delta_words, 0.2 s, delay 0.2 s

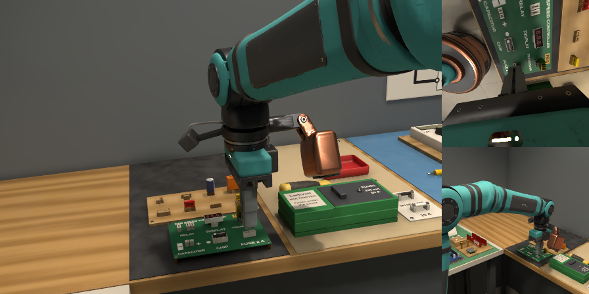R 23 346 639, 0 100 0, -19 0 98, 3. Camera 391, -2 33 94, 100 6 0

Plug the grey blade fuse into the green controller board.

R down 16 close 3
